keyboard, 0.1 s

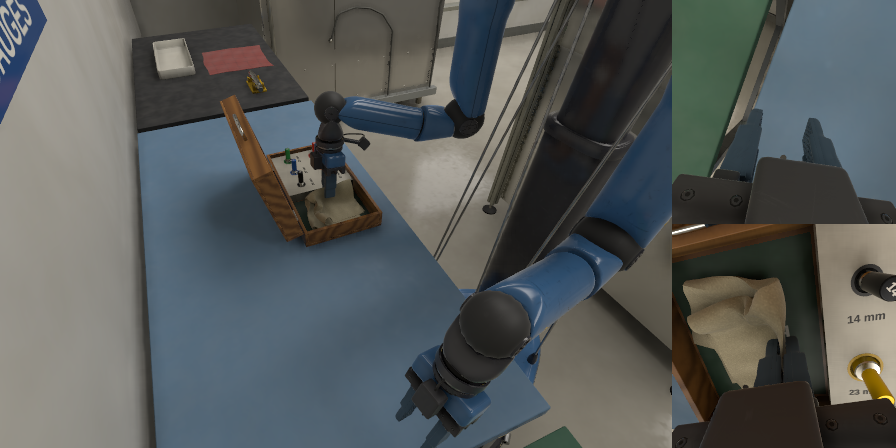R -24 641 790, -4 99 -13, -38 11 92, 6. L 115 599 197, -29 94 -19, -55 0 84, 42. Base. Camera 691, -1 69 72, 100 1 0

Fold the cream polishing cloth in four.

R> x3
